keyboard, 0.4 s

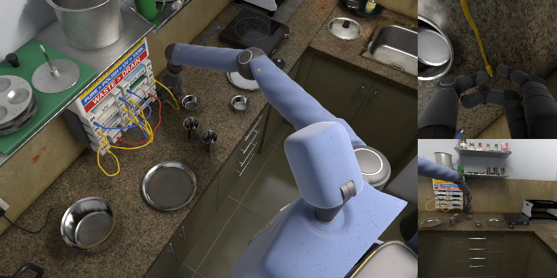R -200 1461 1234, -18 98 -2, -97 -18 -14, 0, tips 0 -10 169, 15 29 178, -15 -25 119. Base. Camera 1502, 0 83 55, 100 0 0

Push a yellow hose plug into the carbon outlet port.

> a1 f20
